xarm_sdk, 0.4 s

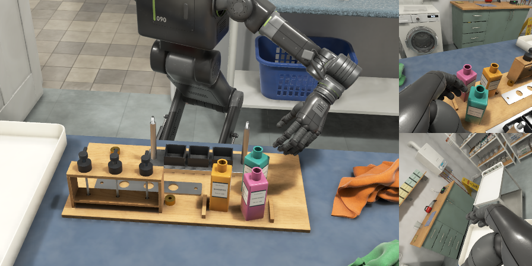R 497 -186 537, 83 53 -18, 50 -85 -17, 96, tips 15 -12 123, 21 106 124, 4 106 125, -13 107 122, -28 104 102. L 452 485 174, 15 -62 -77, -97 -23 0, 76, tips 15 -1 125, 21 -92 126, 4 -92 125, -12 -93 122, -28 -94 107. Base. Camera 1506 695 933, -75 -31 -59, -40 92 3
right.set_servo_cartesian([496.6, -186.1, 536.7, -136.6, -75.9, -12.0])
right.set_gripper_position(850)
right.move_thumb(14.9, -12.0, 123.1)
right.move_index(21.1, 105.6, 124.2)
right.move_middle(3.9, 106.3, 125.3)
right.move_ring(-12.6, 106.7, 121.6)
right.move_little(-28.2, 104.4, 102.2)
left.set_servo_cartesian([451.9, 485.2, 174.5, -179.7, -39.4, -77.0])
left.set_gripper_position(672)
left.move_thumb(15.1, -1.1, 124.7)
left.move_index(21.0, -92.1, 125.7)
left.move_middle(4.1, -91.9, 125.3)
left.move_ring(-12.4, -93.0, 121.6)
left.move_little(-27.9, -94.2, 107.4)
base.move(0.0, 0.0, 0.0)

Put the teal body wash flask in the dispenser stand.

right.set_servo_cartesian([496.6, -185.9, 536.8, -136.4, -75.9, -12.2])
left.set_servo_cartesian([463.8, 475.5, 175.1, -179.9, -39.6, -59.5])
left.set_gripper_position(671)
left.move_thumb(15.2, -0.8, 124.7)
left.move_index(21.0, -92.8, 125.7)
left.move_middle(4.1, -92.1, 125.3)
left.move_ring(-12.5, -93.0, 121.6)
left.move_little(-27.9, -94.2, 107.5)
base.move(0.1, 0.0, 0.0)
